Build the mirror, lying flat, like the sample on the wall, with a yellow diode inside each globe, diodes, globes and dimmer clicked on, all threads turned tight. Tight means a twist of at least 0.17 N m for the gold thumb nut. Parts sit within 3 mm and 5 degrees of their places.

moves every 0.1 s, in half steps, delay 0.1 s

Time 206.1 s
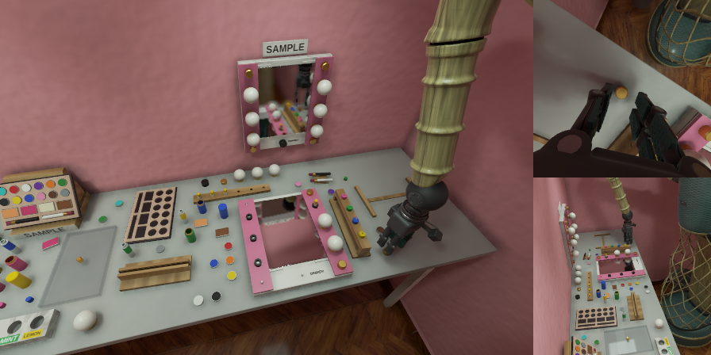C546 R595670345499600500411499454039e578495370

R501518498
R503534497
R503538497
R502532499
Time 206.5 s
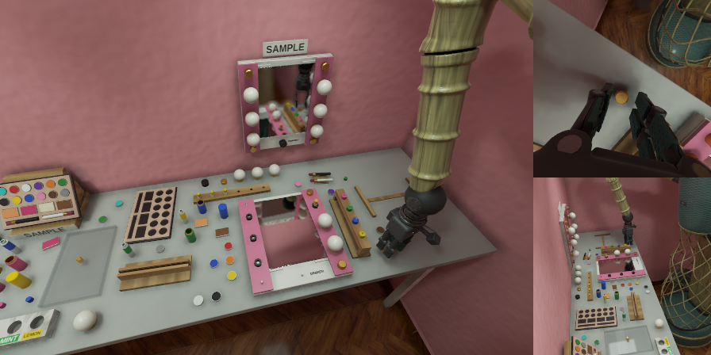C546 R596674345500600500411499454039e578500371

R499526498
R499520498
R498512499
hold
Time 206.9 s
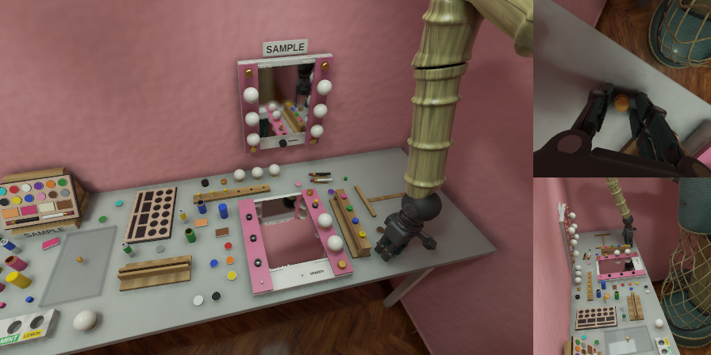C546 R596680345499600500411499454039e577506373

R500500500
R502498499500500500462
hold
hold
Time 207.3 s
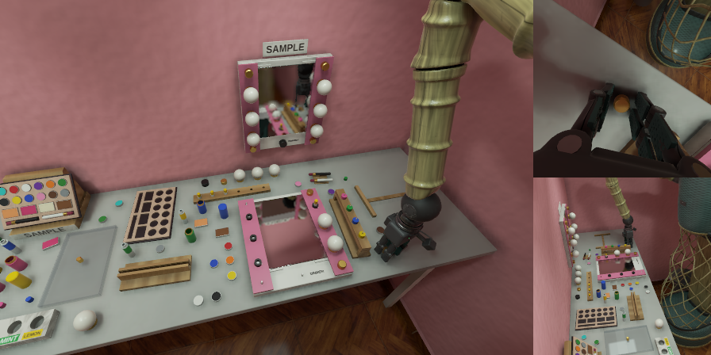C546 R596680344499600500411499454031e577507373

hold
hold
hold
Re509500502
Re526498503
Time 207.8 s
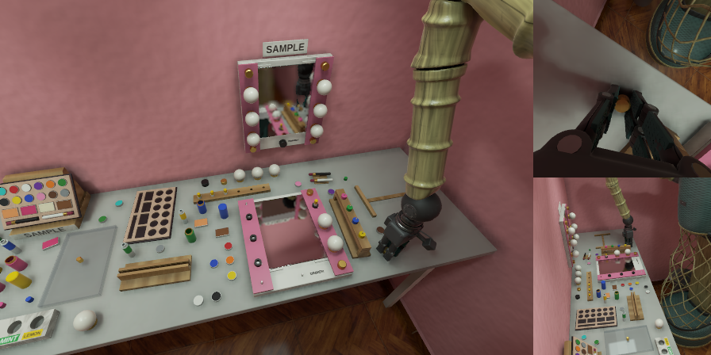C546 R596680344499600500411499454021e577507373

Re536496505
Re543494505
R498500499e545498504
Re540498503
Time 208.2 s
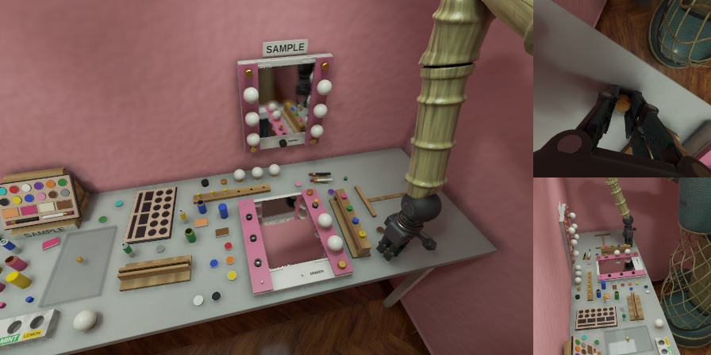C546 R596680344500600500411499454021e584506374

Re536500503
Re542498503
Re540500502
Re540500502
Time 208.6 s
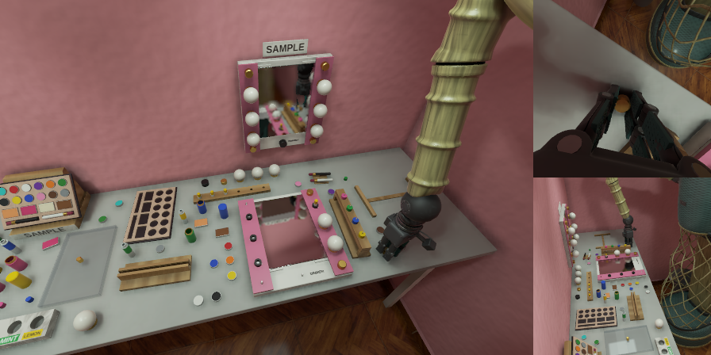C546 R596680344500600500411500454021e592506374

Re540500502
Re535502501
Re537502500
Re541504499
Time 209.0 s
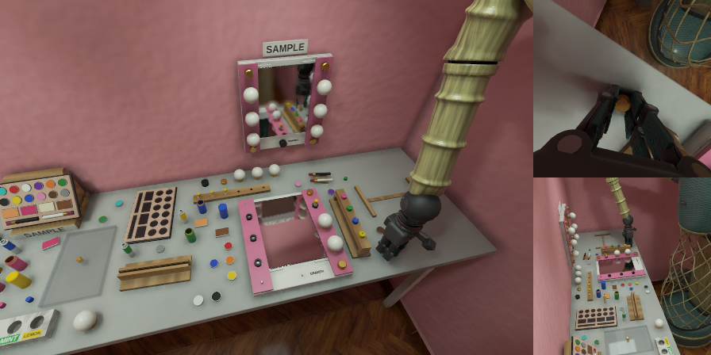C546 R596680345500600500411500454021e600506375

Re541504499
Re543504499
Re545504498
Re543506497
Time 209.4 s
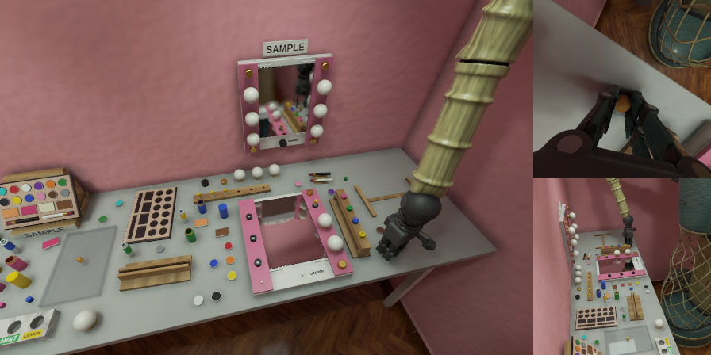C546 R596680345500600500411500454021e609506374

Re545506496
Re546506496
Re546512494
R498500499e546512494
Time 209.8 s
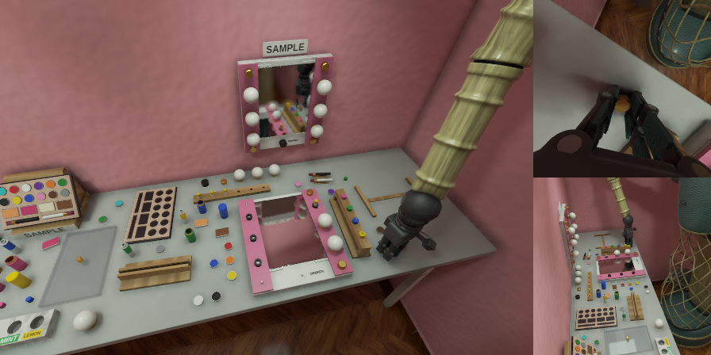C546 R596680345500600500411500454021e618508374

Re550512493
Re554514492
Re557518489
Re561516488
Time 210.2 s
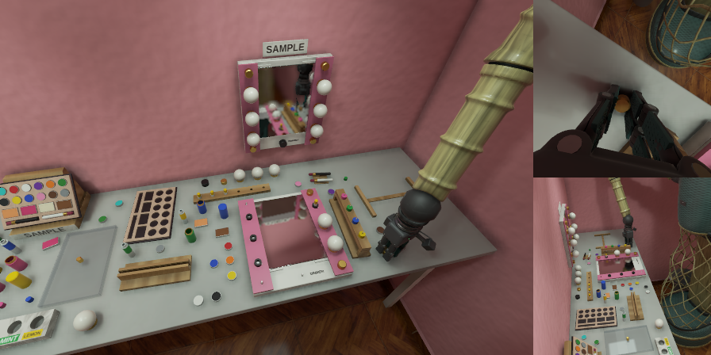C546 R596680344500600500411500454021e629510372

Re560520486
Re560524484
Re566522482
R499502498e567528480
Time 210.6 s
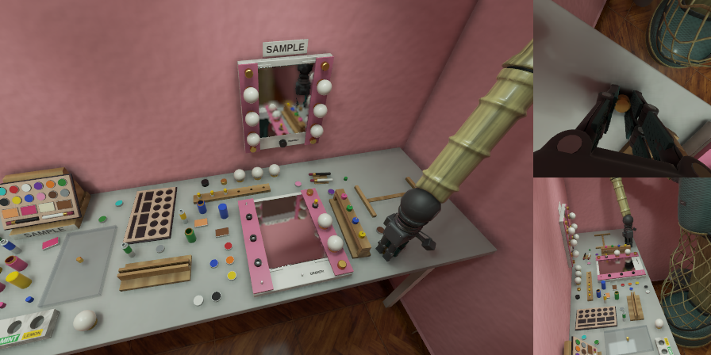C546 R596680345500600500411500454021e641513369

Re568530477
Re570532475
R498494499e558524476
R498466499e526482482
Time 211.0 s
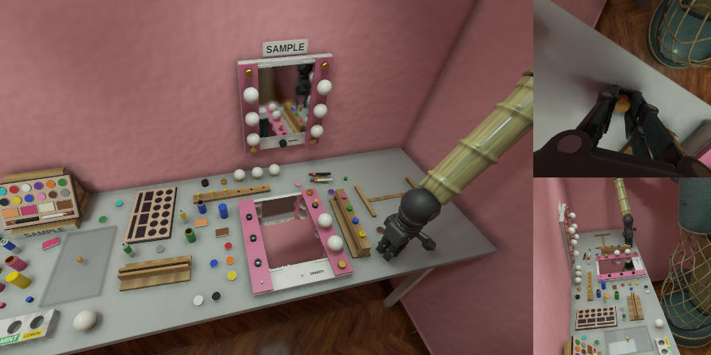C546 R596680344500600500411500454021e655519364

R498436499e508438485
R494414500e503418481
R484408496500496500500
R459420486500482500500
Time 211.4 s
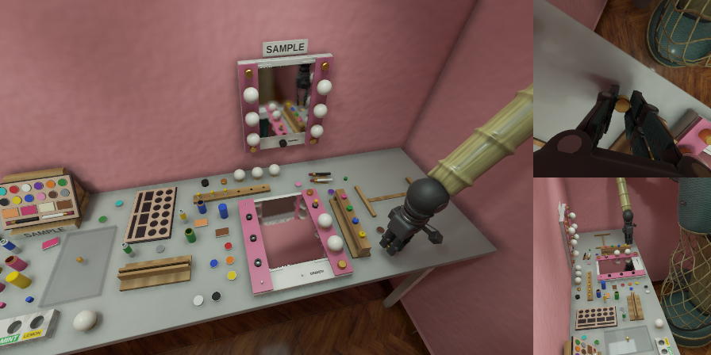C546 R596668345499600500411499454021e661510360

R429440482499466498500e409438525
R404470476499456498500
R393490471500452500500
R392498467500450500500e354496542
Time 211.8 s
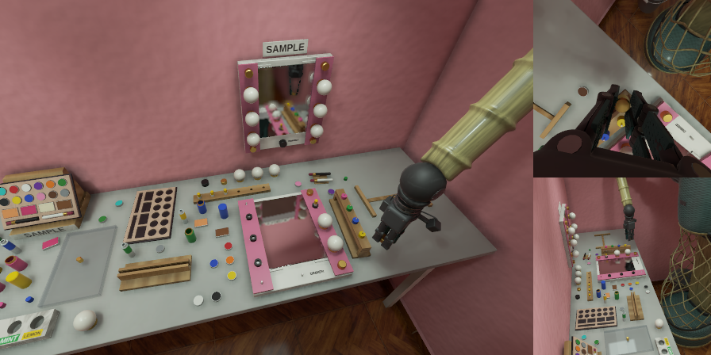C546 R582655341500600500423500436021e644497364

R392498469498450501500e353496532
R390500470499452502500
R390500470499452502500
R390500470501450502500e344486497
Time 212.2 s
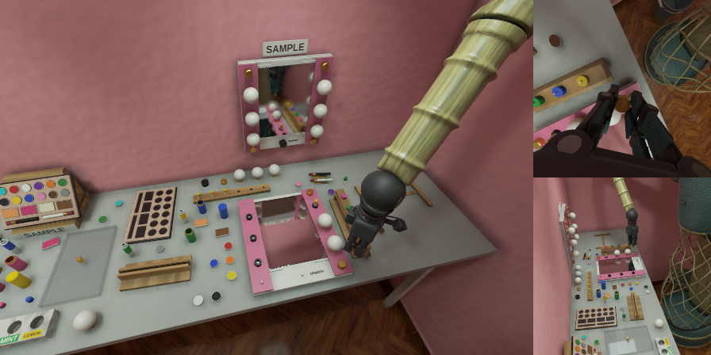C546 R559655334500600500452500413021e611496371

R390498470500450500500e347484486
R392498469500450500500
R391498472501452502500
R391498472501452502500e353476449
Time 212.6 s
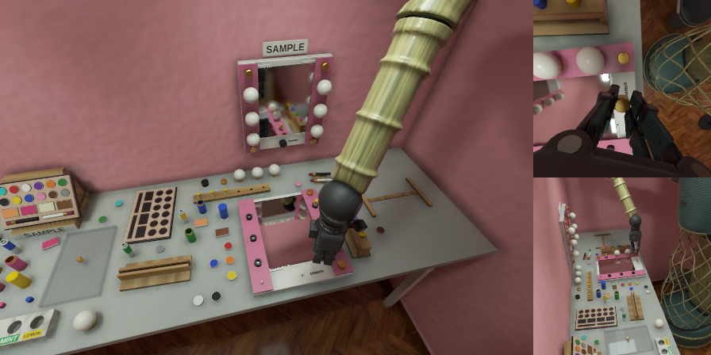C546 R535655328501600500487500401021e576492368

R391498472500450500500e359476439
R392500469498450501500
R396502470499452502500
R413512476501458502500
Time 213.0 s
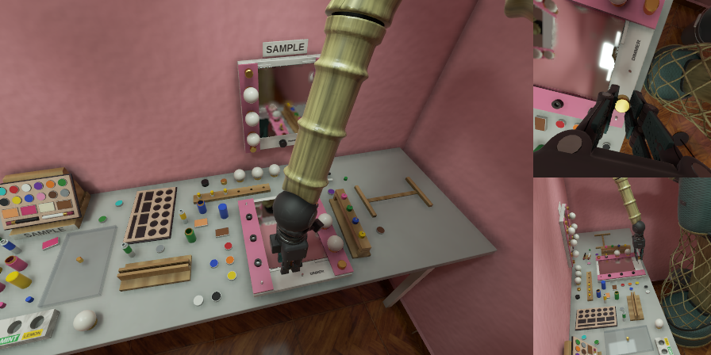C546 R511655321501600500525499403021e543487355

R436526484501466502500e426516458
R461536492501480502500e459534488
R479538498e481540505
R491534498e491538511
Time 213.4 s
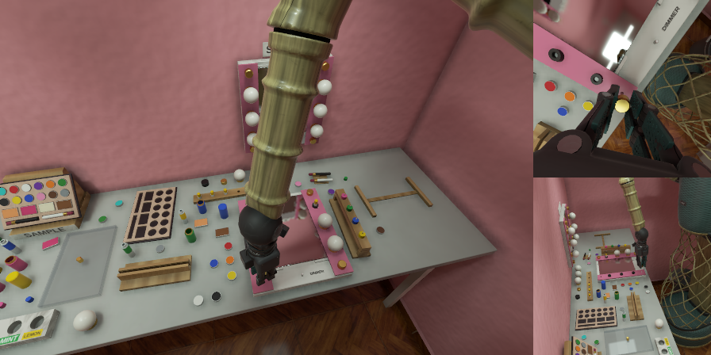C546 R496660317500600500548500412021e525489344

R498528499e497532511
R499520498500500500500e498522509
R500512500e499514504
R501506502e498508501
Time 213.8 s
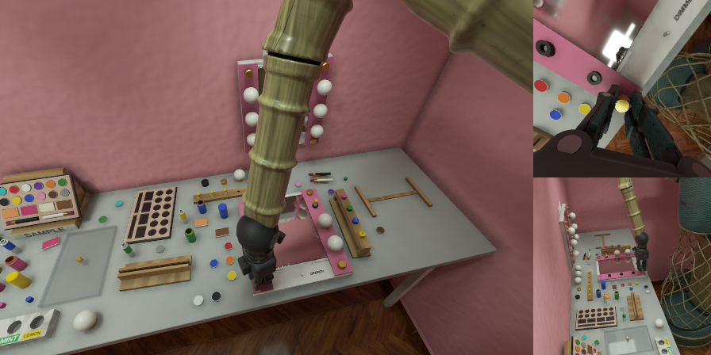C546 R495667317500600500548500412021e524496346

R500504500e501504502
Re501502502
hold
hold
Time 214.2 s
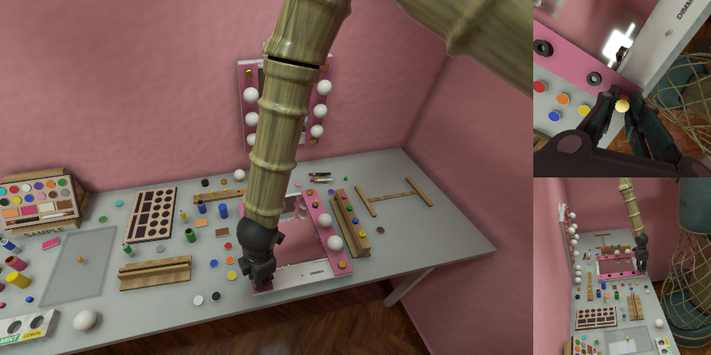C546 R495668317500600500548500412021e524497347

hold
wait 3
R506506498
R510514497
R505516496
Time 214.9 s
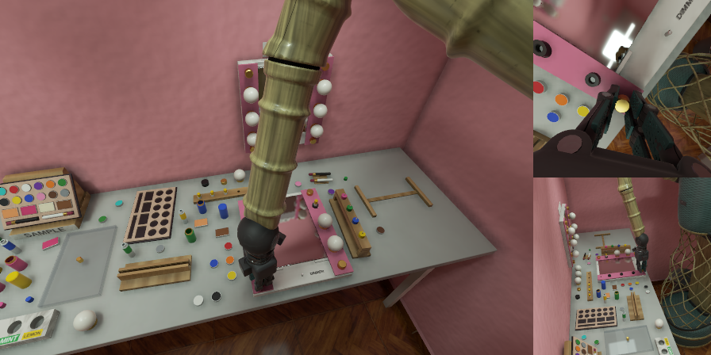C546 R496669317500600500548500412021e524498347

R502514499
hold
hold
R499502498500546500500
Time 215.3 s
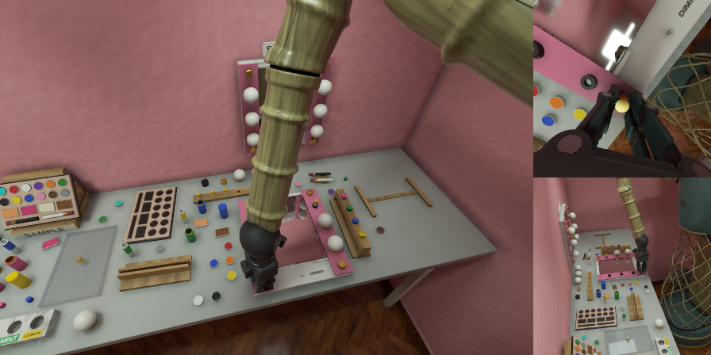C546 R496671317500600500548500412021e524500348

R499502498500592500500e568542560
R499502498500610500500
R501502498498612501500
R499504498498612501500e572554551
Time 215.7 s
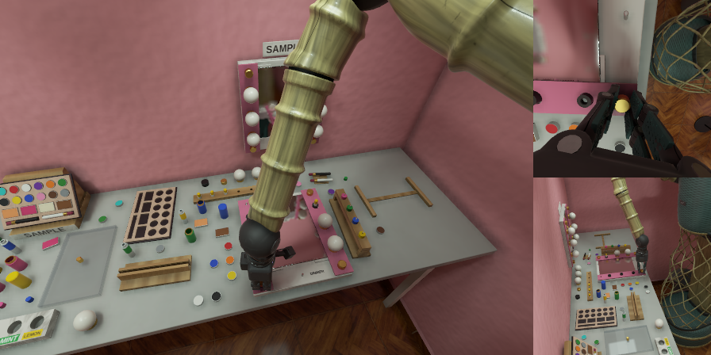C546 R496671317500600500486500401021e535507357

R499504498500612500500
R501504498500612500500e567556542
R501504498498612501500
R501504498498612501500
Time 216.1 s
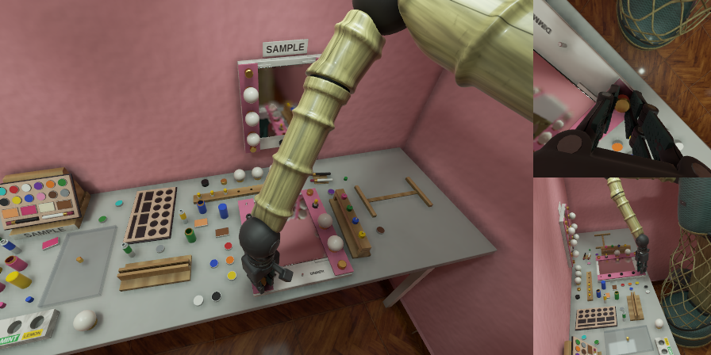C546 R496671317500600500418500443021e549517367

R501504498500610500500e555554526
R501504498500612500500
R501504498500612500500e555562520
R501504498500612500500
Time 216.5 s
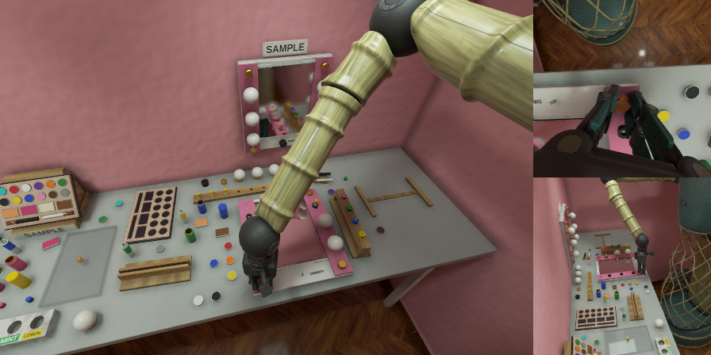C546 R496671317500600501403500522021e560528372

R501504496500612500500
R501504496500612500500
R501504496500612500500e548558510
R501504496500612500500
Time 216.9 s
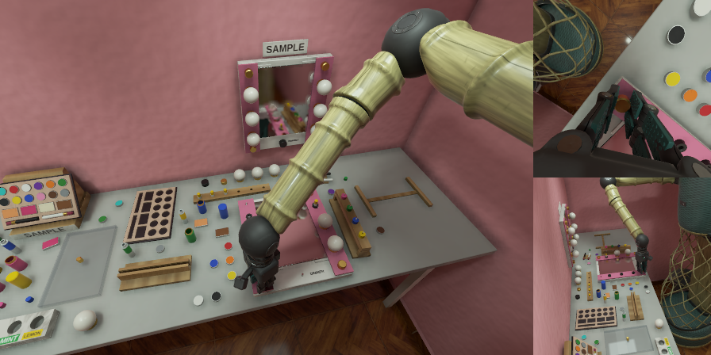C546 R496671317500600500450500587021e571539375

R501504496500612500500
R501504496500612500500e544560502
R501504496500612500500
R501504496500612500500
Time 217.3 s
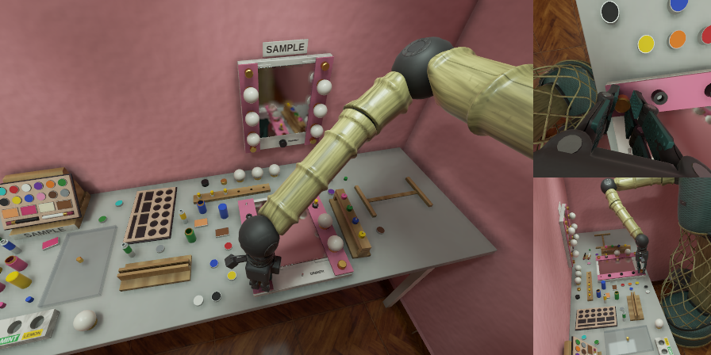C546 R496671317500600500531500595021e580551376

R501504496500612500500e536558494
R501504496500610500500
R501504496500610500500
R501504496500612500500e532556489
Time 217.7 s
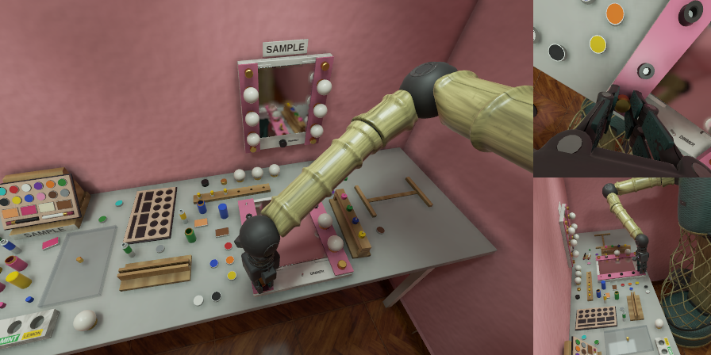C546 R496671317500600500591500542021e588562375

R501502496500612500500
R501502496499612498500e531560485
R501502496499604498500
R501502496500566500500
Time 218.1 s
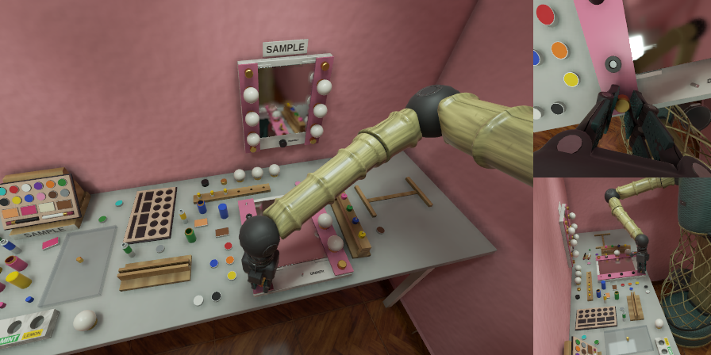C546 R496671317500600500593500462021e595573373

hold
hold
hold
R501502496500502500515
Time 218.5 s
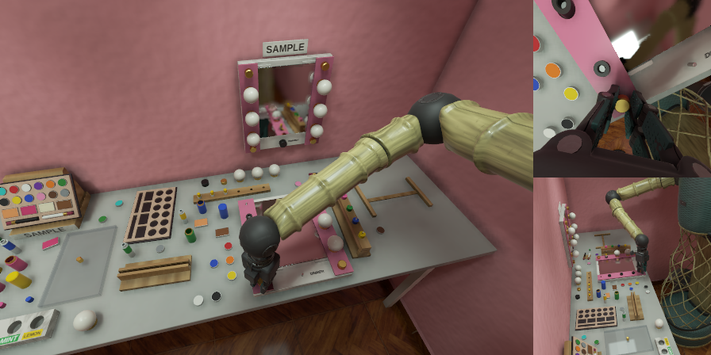C546 R496671317500600500584500445021e597577372

hold
hold
hold
R498500499500476500500
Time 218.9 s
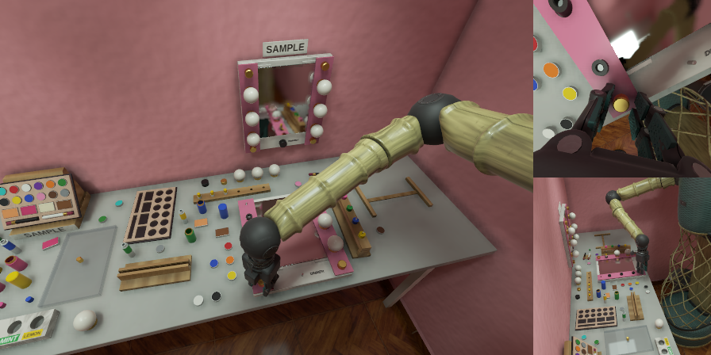C546 R496671317500600500583500444036e597578372

R499500498500434500500
R498498501500406500500e476458511
R500500500499398498500
R502500499499398498500
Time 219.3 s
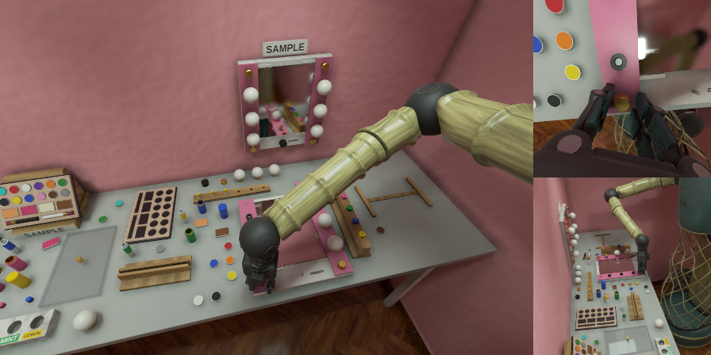C546 R496671317500600500600500492036e594572373

R500498500498396501500
R498498501498396501500e475454509
R500498500500396500500
R500500500500396500500
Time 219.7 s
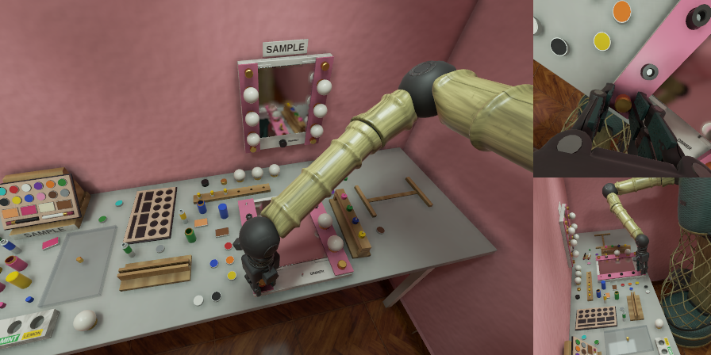C546 R496671317500600500576500565036e587562375

R500498500500396500500
R500500500500398500500e469454502
R500498500498398501500
R500500500500396500500
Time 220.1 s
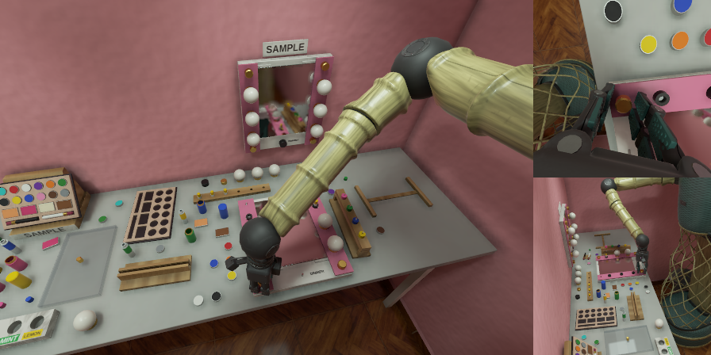C546 R496671316500600500509500600036e580551376

R498498501500396500500e459454495
R498498501499398498500
R500498500500396500500
R500500500500396500500
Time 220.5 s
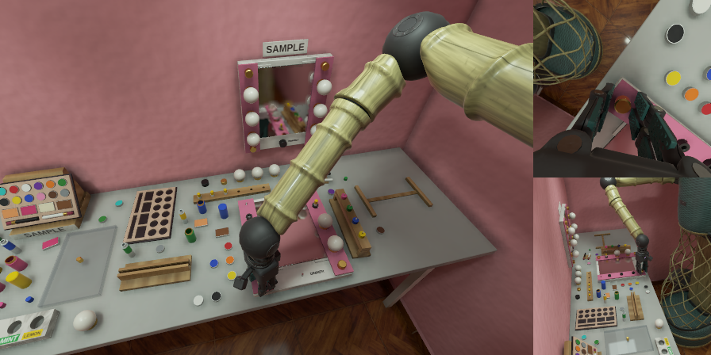C546 R496671317500600500436500577036e571540375

R500500500500396500500e458454489
R498498501500396500500
R500498500500398500500e456456483
R499500498499398498500
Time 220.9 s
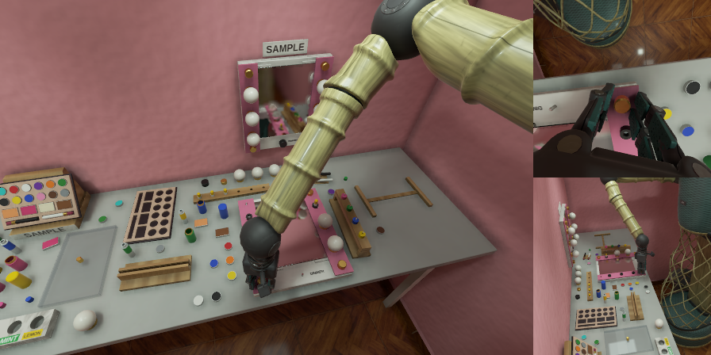C546 R496671317499600500400499510036e562530373

R499498498499396498500
R498498501500396500500e450450476
R500500500500396500500
R500500500500396500500e448454471
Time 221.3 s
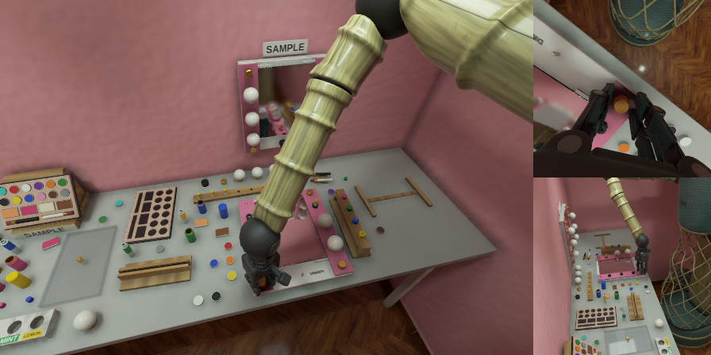C546 R496671317500600500422500437036e551519368

R500498500500396500500
R500498500500398500500
R500498500500398500500e438456455
R499500498500420500500
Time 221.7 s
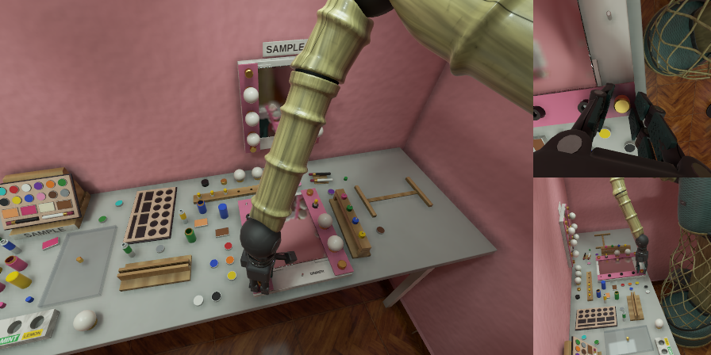C546 R496671317499600500488500401036e539509360

R500500500500460500500
hold
hold
R499498498500502500464
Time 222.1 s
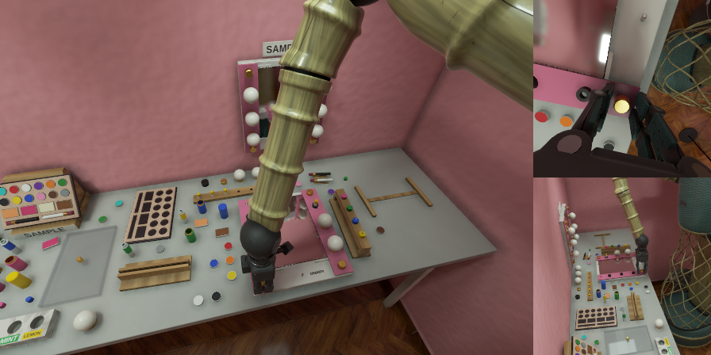C546 R496671317499600500516500401036e532505355

hold
hold
hold
hold
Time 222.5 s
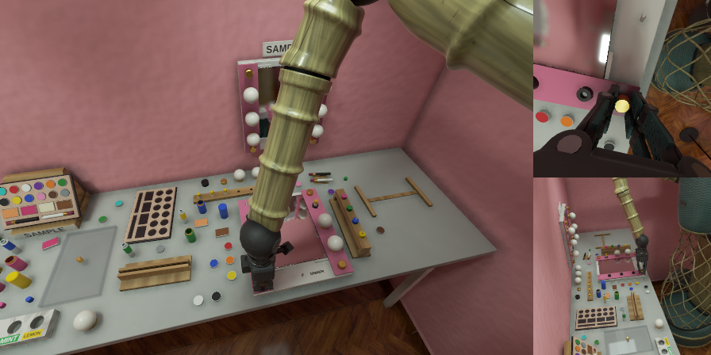C546 R496671317500600500515500401022e532505355

hold
R499500498499524498500
R499500498499566498500e545532535
R499500498500596500500
R499502498501606502500
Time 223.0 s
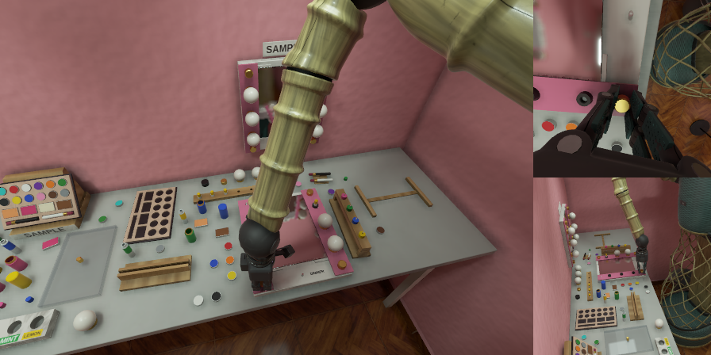C546 R496671317501600500493500400021e536508358

R499502498500608500500
R499502498500610500500e567554540
R499502498500608500500
R499502498498608501500
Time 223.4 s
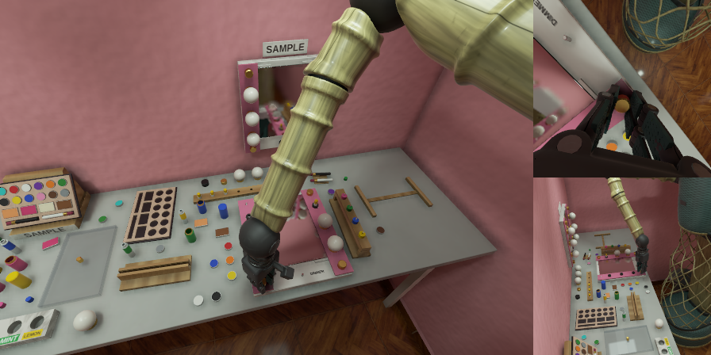C546 R496671317500600500424500435021e549518367

R499502498500608500500e557554528
R499502498500608500500
R501502498501608502500
R501502498500608500500
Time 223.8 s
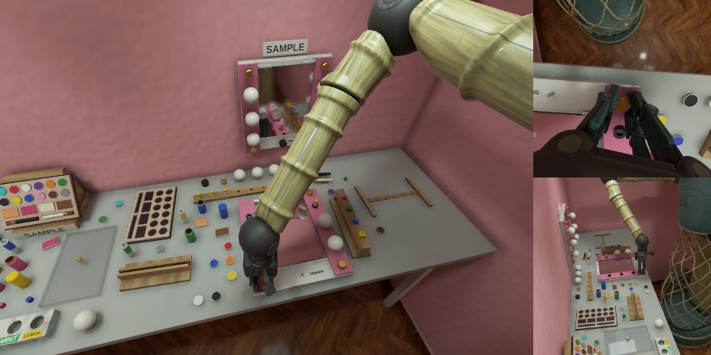C546 R496671317500600500400500510021e561529372

R501502498500608500500
R501502498500608500500e551556513
R501502498500608500500
R501502496501608502500e545558506
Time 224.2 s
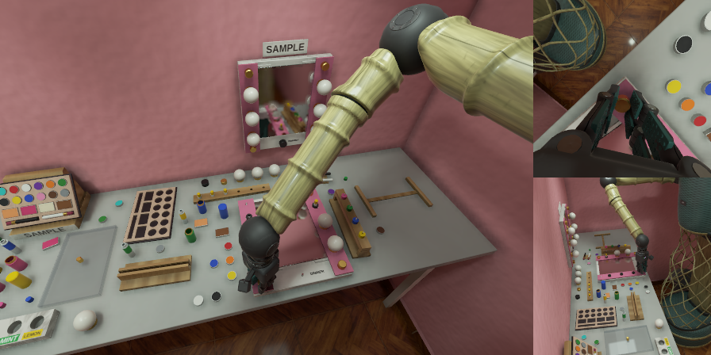C546 R496671317500600500438500578021e570539375

R501502496500608500500
R501502496500608500500
R501502496500608500500e539556500
R501502496500608500500
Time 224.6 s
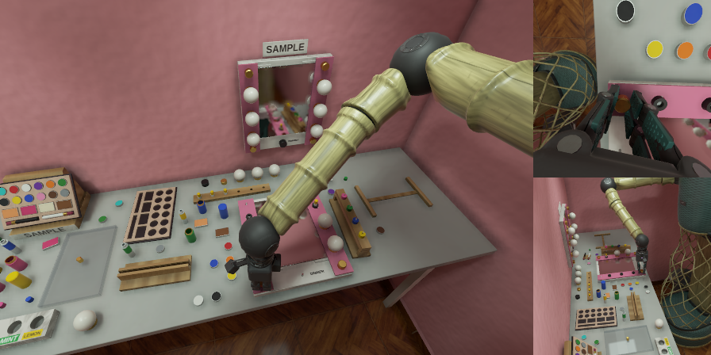C546 R496671317500600500514500599021e579550376

R501502496500608500500
R501502496500608500500e533556493
R501502496500608500500
R501502496500608500500
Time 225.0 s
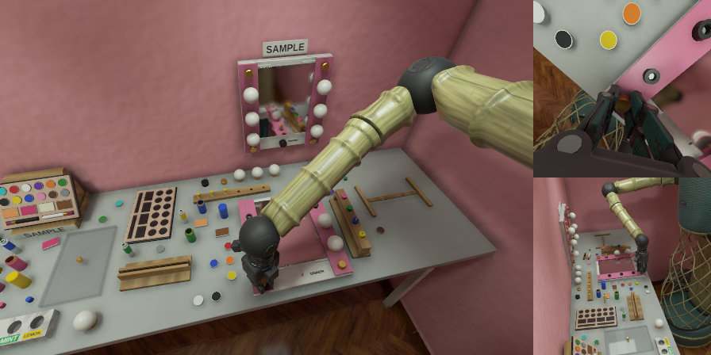C546 R496671317500600500581500559021e587561376

R501502496500608500500e530556488
R501502496500608500500
R501502496500608500500
R501502496500608500500e529554484
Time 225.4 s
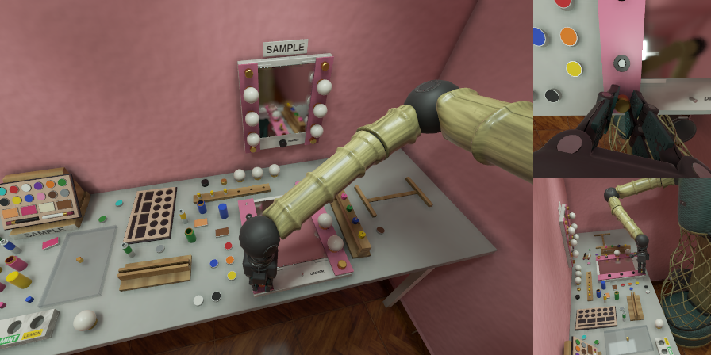C546 R496671317500600500598500482021e594572373

R501500496500584500500
R501500496498540501500
hold
hold
